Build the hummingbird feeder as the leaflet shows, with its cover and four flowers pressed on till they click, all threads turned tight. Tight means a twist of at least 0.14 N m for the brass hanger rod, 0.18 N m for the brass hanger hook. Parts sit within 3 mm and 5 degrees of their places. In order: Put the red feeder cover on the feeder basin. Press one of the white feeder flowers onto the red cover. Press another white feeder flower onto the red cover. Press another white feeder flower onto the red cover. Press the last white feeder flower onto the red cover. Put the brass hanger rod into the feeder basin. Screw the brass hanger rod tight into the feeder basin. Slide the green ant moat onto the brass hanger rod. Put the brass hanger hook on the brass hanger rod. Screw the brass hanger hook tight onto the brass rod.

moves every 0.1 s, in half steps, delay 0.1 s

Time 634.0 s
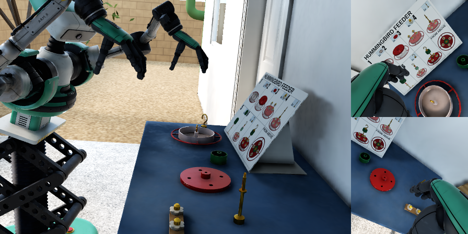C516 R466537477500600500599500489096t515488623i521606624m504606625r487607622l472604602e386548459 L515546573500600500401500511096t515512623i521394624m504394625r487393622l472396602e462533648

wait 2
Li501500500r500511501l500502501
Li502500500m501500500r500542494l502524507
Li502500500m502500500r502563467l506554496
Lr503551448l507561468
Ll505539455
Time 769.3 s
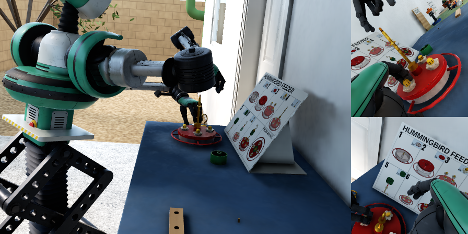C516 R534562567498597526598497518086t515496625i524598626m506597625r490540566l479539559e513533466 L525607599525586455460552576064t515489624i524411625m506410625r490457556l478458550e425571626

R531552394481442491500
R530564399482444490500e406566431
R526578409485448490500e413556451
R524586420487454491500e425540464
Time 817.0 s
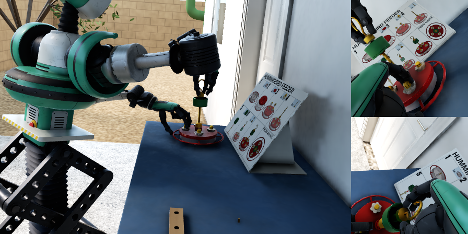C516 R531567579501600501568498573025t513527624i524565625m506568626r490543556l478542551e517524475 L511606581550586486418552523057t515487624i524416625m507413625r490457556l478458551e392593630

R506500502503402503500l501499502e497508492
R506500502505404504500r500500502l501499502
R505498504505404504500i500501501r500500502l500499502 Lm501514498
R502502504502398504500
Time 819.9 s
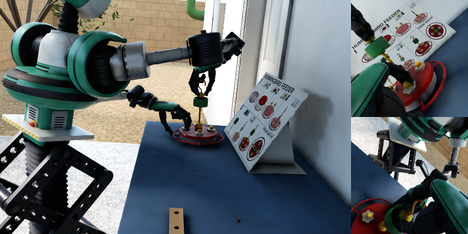C516 R531567579497600499400497491018t514530625i524562626m506565626r490540565l479539559e525522511 L511606581550586486417552523057t515487624i524416625m507413625r490457556l478458551e392593630

R501500498501608498500t503518494i498492497m500490496r500500497l501501497e491508391
R503498500501616498500i498492497r500500497 Lm502513498
R502496501500616500500i498491497r500500497l500500498
R500496503501614498500r500500497l500500498
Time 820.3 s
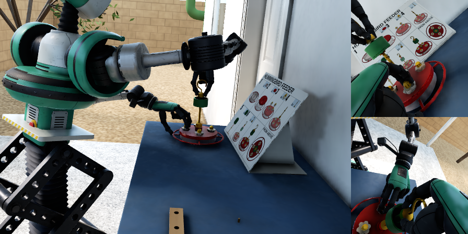C516 R531568579498600500421498561016t514532624i524562625m506564625r490540561l479540555e523523491 L511606581550586486417552523058t515487624i524416625m507413625r490457556l478458551e392593630

R500498503501610498500l500500498e470516418
R502496501503604497500r500501497l500501498
R502496501501598498500 Li497513498
R500498503501596498500
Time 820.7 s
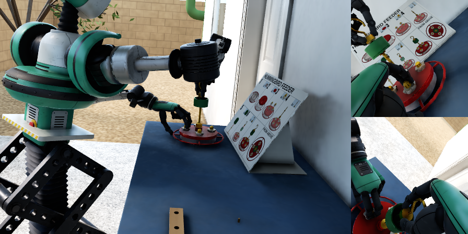C516 R531568579500600501489499599017t515532624i524562625m506564625r491540558l479540553e517527474 L511606581550586486417551523058t515487624i524416625m507413625r490457556l478458551e392593630

R502498504501596498500r499501499l500501499 Lm502513498
R503498503501598498500 Li497514499m502512499
R504498501500604497500
R503498503498610499500r500502499
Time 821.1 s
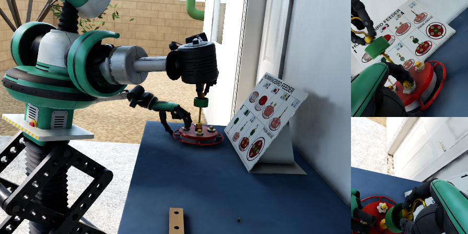C516 R531568579502600502557497582016t515531624i524562625m506564625r490541557l478542552e517527473 L511606581549586486417551523058t515487624i524416625m507412625r490457556l478458551e392593630

R503498503498614499500e519436599 Lm501515498
R506500502498616499500 Lt504485499
R504500501497616497500e503436622
R504498501497616497500
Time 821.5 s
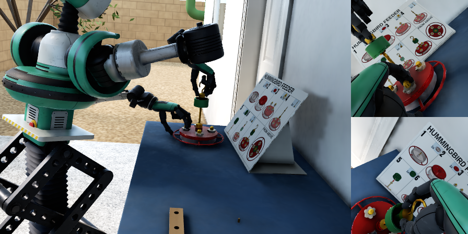C516 R531568579503600501599497514016t515531624i524561625m506564625r490543556l478542551e521515492 L511606581550586486417551523058t515486624i524416625m507412626r490457556l478458551e392593630

R504498498496618499500e488462611
R503500497497618500500e477462599
R501500498497618500500e468460589
R501500498497616500500e467468577
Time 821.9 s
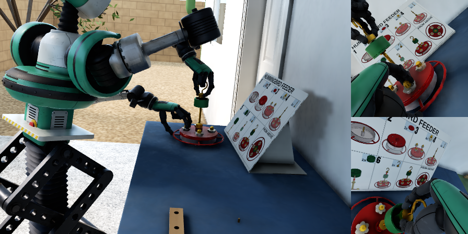C516 R532568579503600498582496443016t515531624i524561625m506563625r490543556l478542551e519506515 L511606581549586486417551523058t515487624i524416625m507412626r490457556l478458551e392593630

R501500498497598500500e477486557
R501498498499572502500
R501500498500542503500
hold
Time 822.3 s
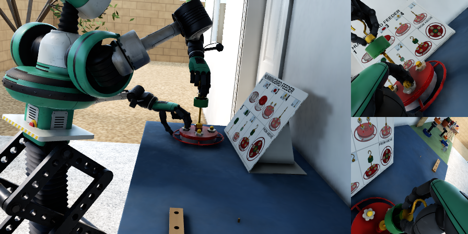C516 R532568579502600496520495402016t514531624i524560625m506563625r490543556l478542551e514503527 L511606581550586486418552523058t515487624i524416625m507412626r490457556l478458551e392593630

hold
Lt505484499
R503500500500500500500t503517495i499494498m500493497
R501498498500498500500t501507498i499498499m500497499
R501498498502492501500t500499500i500501500m500501500 Lt505484498
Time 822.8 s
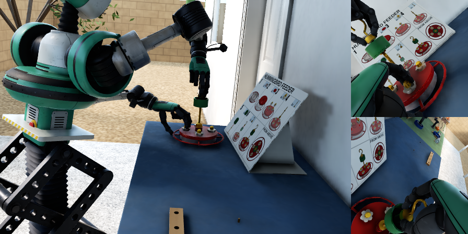C516 R532568579501600496508496400016t514531624i524560625m506563625r490543556l478542551e514503528 L511606581550586486418552524058t515487624i524416625m507412626r490457556l478458551e392593630

R500496497503470503500t500499500i500501500m500501500
R498496499502442501500t500499500i500502500m500502500e497482476
R497496497500414500500t500499500i500503500m500502500
R498498496500394500500t500499499i500503500m500503500
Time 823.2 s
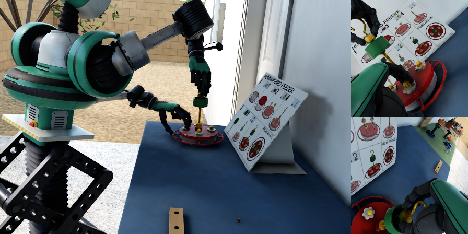C516 R532567579501600497524497403021t514527625i524562625m506565625r490543556l478542551e514501524 L511606581550586486418552524057t515487624i524416625m507412626r490457556l478458551e392593630

R501500496502386501500t499499499m500502500e507490419 Lm501513498
R503500497502384501500i500501500 Lm501514498
R501500498502382501500t498502499e521538388 Li496513499
R501500498502382501500e527578378
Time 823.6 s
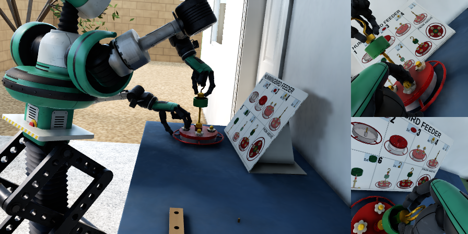C516 R532567578503600499590497456027t515524624i524565625m506567625r490543556l478542551e516500508 L511606581550586486418552523057t516487624i524416625m507413625r490457556l478458551e392593630

R503500500502384501500t499502500
R504500501503384500500e502594382 Lm502514498
R504500501503386500500t501500501i500502500r500499502l500499501 Lt503484499
R504500501503390500500r500498506l500500503
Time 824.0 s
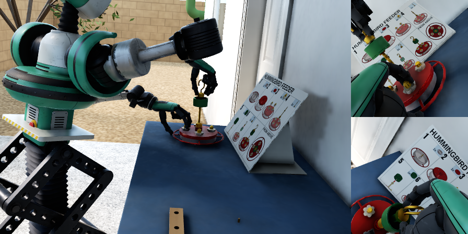C516 R532567578502600501591498540025t513526624i524565625m506567625r490543556l478542551e519516483 L511606581550586486418552523057t516487624i524416625m507413625r490457556l478458551e392593630

R504498501504396501500r500499505l500499504 Lt503484498
R503500503503400503500t501500500r500499502
R505500504503402503500r500498504l501497504
R505500504503404503500l501498503 Lm502513498
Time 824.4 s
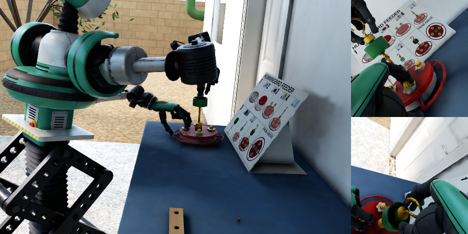C516 R532567578502600502536498593027t514526625i524567625m506567625r490542561l478541555e516528471 L511606581550586486418552523057t516487624i524416625m507413625r490457556l478458551e392593630

R505500504503404503500l501499503
R503500503502396504500r500500502 Lm502514498
R500500503502388504500r500501501 Lt503484498
R499500504503384503500e529482594 Lm502513498
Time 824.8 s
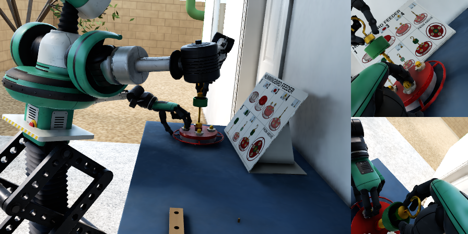C516 R532567579500600502474498597027t515526624i524567625m506567625r490539564l479539558e519527478 L511606581550586486418552523057t516487624i524416625m507413625r490457556l478458551e392593630

R499502504502384501500
R499502504500384503500e516484618
R499502504500384503500 Lt502484498m502514498
R500502500499400502500
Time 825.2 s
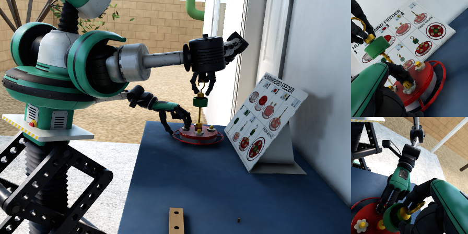C516 R532567579498600502410497544027t515526624i524567625m506567625r490540565l479539559e525524499 L511606581550586486418552523057t516487624i524416625m507413625r490457556l478458551e392593630

R501506496497424500500e496492568
R501504496497456500500 Lm502512498
Rr500500501l500500501 Lm502513498
Lm502514498
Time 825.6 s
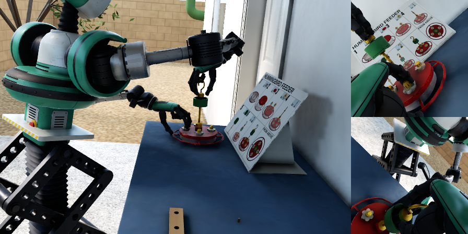C516 R531567579496600500402496480027t515526624i524567625m506568625r490540565l479539559e524522514 L511606581550586486418552523057t516487624i524416625m507413625r490457556l478458551e392593630

hold
R502502501500500500500 Lm502513498
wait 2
Lm502514498
hold
Rt500501500i500501500 Lm502513498
Rt500505500i500496500m500495500
R501502498
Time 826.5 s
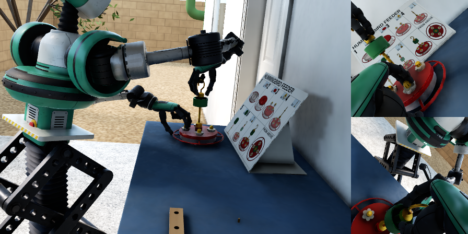C516 R531567579496600499403496477026t515526624i524567625m506568625r490540566l479539560e524522514 L511606581550586486418552523057t516487624i524416625m507413625r490457556l478458551e392593630

R501502498498504499500t500505500m500499500 Lm502514498
R502502501498510499500t500499500i500496501
R502502501500530500500t501504499i500499500m500497499e501496474 Lm502513498
R500502500500556500500t501511496i499496498m500492497r500500498l500500498
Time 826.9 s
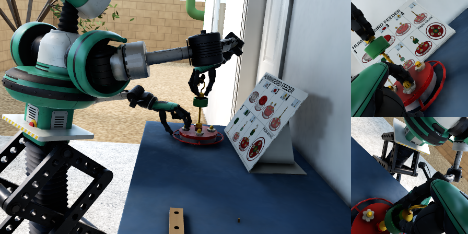C516 R531567579497600499402497480021t515529625i524563625m506566626r490540566l479539560e525522513 L511606581550586486417552523057t516487624i524416625m507412625r490457556l478458551e392593630

R501500498501580498500t502518494i498493497m500490496r500500497l501500497 Lm502514498
R501498498501600498500t502519494i498492497m500489496e493506401 Lt501484498
R503498500500614500500r500500497l501501497 Lm502513498
R502496501500618500500t502517495r500500497
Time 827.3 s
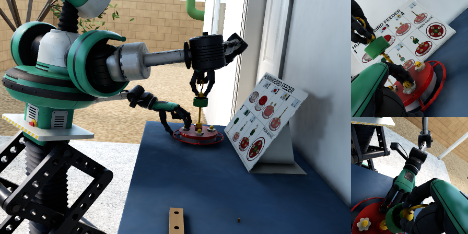C516 R531568579498600501410498544017t515532624i523563625m507565625r490540563l479539557e524523499 L511606581550586486417552523057t516487624i524416625m507413625r490457556l478458551e392593630

R502496501501614498500m499489496l500500498
R500496503503610500500r500500497l500500498e468516411 Li497513499m502513499
R500496503503606500500
R500496503501600498500t501517494r500501497l500501498
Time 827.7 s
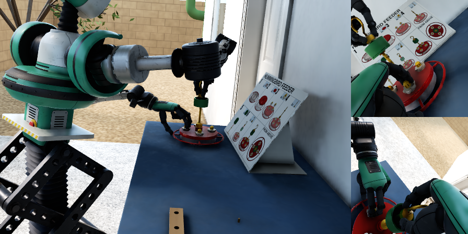C516 R531568579499600502473498596016t516532624i523562625m506564625r490540560l479540554e519526478 L511606581550586486417551523058t516486624i524416625m507412625r490457556l478458551e392592630

R502498501501598498500 Lt502485499
R503498503501598498500 Lm502514498
R503498503500596500500i499493498r499501498l500501498
R503498503498602499500 Lm502515498
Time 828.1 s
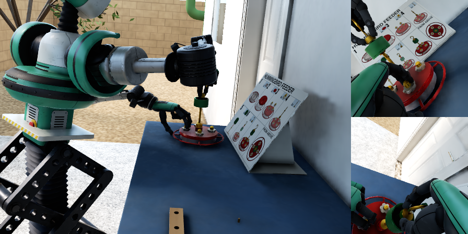C516 R531568579501600503543497590016t516532624i523562625m506564625r491541558l479541553e516529471 L511606581550586486417551523058t516487624i524416625m507412626r490457556l478458551e392593630

R503498503498610499500
R505498504498616499500t500518494r500502499e523440595
R506498502498618499500e516430612
R504498501498618499500e505432622 Lm502514498
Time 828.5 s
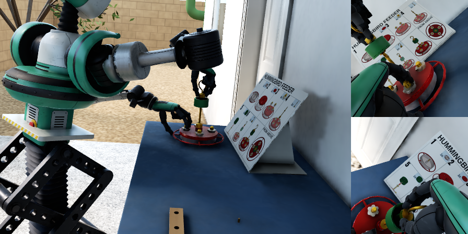C516 R531568579503600501595497531016t515531624i524562625m506564625r490543556l478541551e520520484 L511606581549586486417551523058t515487624i524416625m507412626r490457556l478458551e392593630

R506498500498618499500
R506500500497618500500e492464615 Lm501515498
R503500500496616502500e479458606
R501500498496616502500e467454599
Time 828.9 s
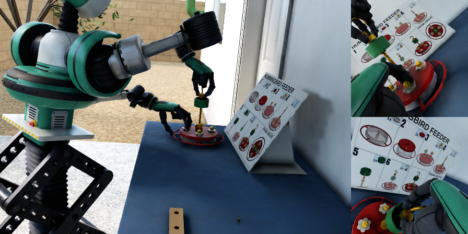C516 R532568579503600500585497448016t514531624i523561625m506564625r490543556l478541551e521509508 L511606581549586486417551523058t515487624i524416625m507412626r490457556l478458551e392593630

R503500497496618502500e467466583
R503498497497604500500e476484564
R501498498499582502500 Lt504485499
R501500498499552502500
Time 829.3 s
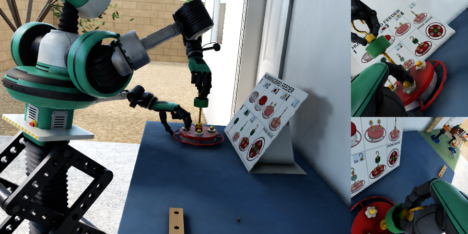C516 R532568579502600497530496405016t514531624i523561625m506564625r490543556l478541551e515502525 L511606581550586486417551523058t514486624i524416625m507412626r490457556l478458551e392593630

Lt504485498
hold
Li497514498
Lt505485499
Rt503518494i499495499 Li497513499
Rt501510497i500498499m500495498 Li496514499m501514498
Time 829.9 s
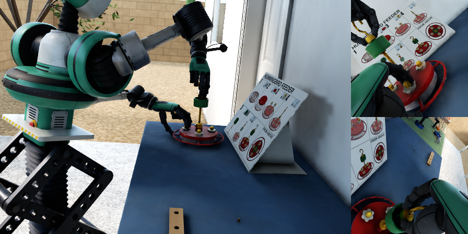C516 R532568579501600496508496400016t513531624i523561625m506564625r490543556l478541551e515504527 L511606581550586486418552523057t514486624i524416625m507412626r490457556l478458551e392593630

R500498500500496503500t499500500i500500499m500499500 Lm501515498
R498496499500476503500t500499500i500501500m500501500
R498496499502450501500t500499500i500502500m500502500e496482480 Lm501514498
R498496496502422501500t500499500i500503501m500503500 Lt504484498i497513499
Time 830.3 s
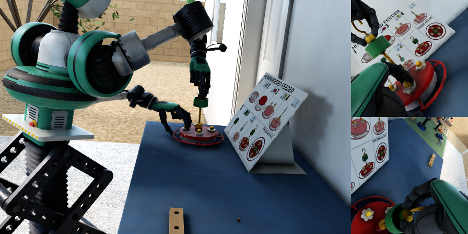C516 R532568579500600496515496401019t514529625i524562624m506564626r490543556l478541551e515503526 L511606581550586486418552523058t515487625i524416625m507412626r490457556l478458551e392593630

R498498496502400501500t499499499i500503500m500503500 Lm501515498
R500500497503388500500i500501500e506488423
R503500497503384500500 Li496514499m501514498
R503500497502384501500e518528394
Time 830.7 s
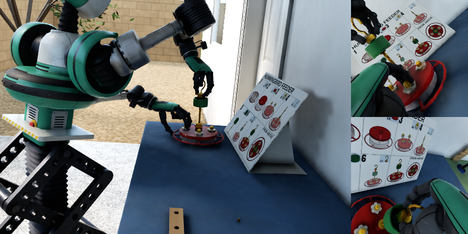C516 R531567579501600498567497426025t514526624i524565625m506568626r490543556l478541551e515500515 L511606581550586486418552523057t515486624i524416625m507412626r490457556l478458551e392593630

R501500498502384501500e526566382 Lm501515498
R503500500503384500500
R504500501503384500500t500502500m500499500
R503498503503386500500t500501500e494590388 Lm502514498
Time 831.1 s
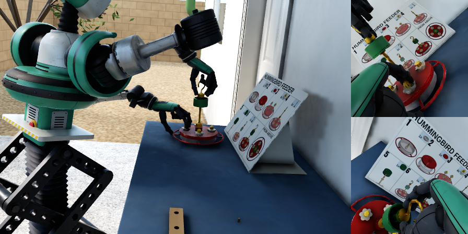C516 R532567578502600500599498513025t513526624i524565625m506568626r490543556l478541551e519510491 L511606581550586486418552523057t516486624i524416625m507412626r490457556l478458551e392593630

R504500501503390500500
R506500500504394501500 Li497513499m501515498
R504500501504398501500
R505500504503402503500t500499500r500499501l500500501 Li497514499m501514498
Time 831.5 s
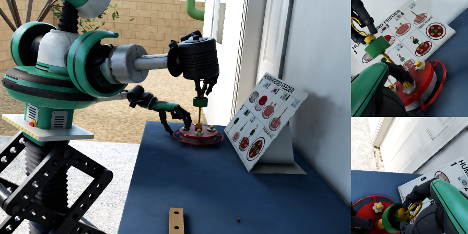C516 R532567578502600502557498582024t513527624i524565625m506567626r490543556l478541551e517526473 L511606581550586486418552523057t516486624i524416625m507412626r490457556l478458551e392593630

R505500504503404503500
R503500503503404503500r500500501
R503500503502398504500 Lm501515497
R502500504502390504500
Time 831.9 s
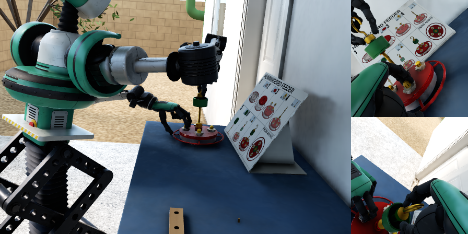C516 R532567579500600503489497599025t513526624i524565625m506567626r490542557l478541552e517528473 L511606581550585486418552523057t516486624i524416625m507412625r490457556l478458551e392593630

R500502506503386503500
R499502504503384503500e526484605 Lm502515498
R499502504502382501500
R500502503500382500500e511486618 Li497513498m502514498
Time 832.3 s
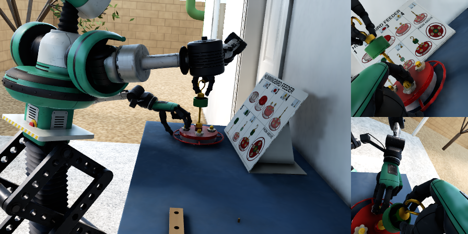C516 R532567579497600503419496559025t513526624i524565625m506567626r490543557l478541552e524525491 L511606581550586486418552523057t516487624i524416625m507413625r490457556l478458551e392593630

R499502502499396502500 Lm501513498
R500504497499418502500i499499500e497492574
R501504496500446500500 Lm502513498
R503502497498476499500 Li496514499
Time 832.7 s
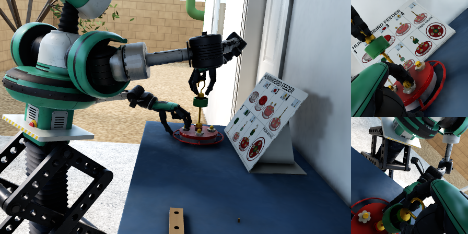C516 R531567579495600501401495487025t513526624i524565625m506567626r490543557l478541552e525523512 L511606581550586486418552523057t516486624i524416625m507412625r490457556l478458551e392593630

hold
hold
Li497513499
hold
Ri501500500 Lt502485498
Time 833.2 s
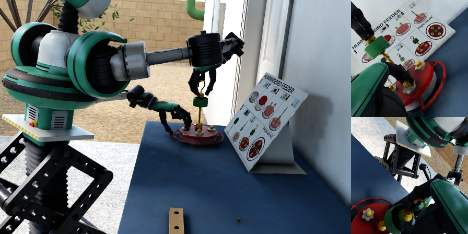C516 R531567579496600500403496477025t513526624i523565625m506567626r490543557l478541552e525523514 L511606581550586486418552523057t516486624i524416625m507412625r490457556l478458551e392593630

Li496514499
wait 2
R501502498t502502501i500499501m501497500r500497509l501498508 Li497513499
R503502497498502499500t502504501i500496501m501495500
R504500498498506499500m500497499
R503500500498516499500t501506500i500496500m500501500 Lm501514498
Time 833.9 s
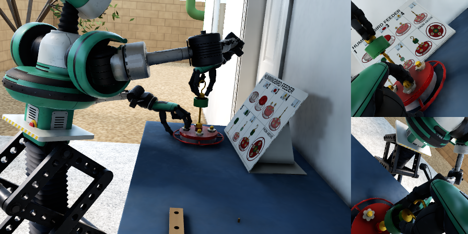C516 R531567578496600499403496477022t514528625i524564626m506565626r490540564l479539558e525523514 L511606581550586486418552523058t516486624i524416625m507412625r490457556l478458551e392593630

R501500498500540500500t501505499i499497499m500496499e502494464
R501500498500564500500t501512496i499493497m500492497r500501498l500500498
R500500500501590498500t502514495i498492497m499489496r500500497 Li496514499
R500500500498608499500t502515495m499489496r500500497l501500497e491510394 Lm502515498
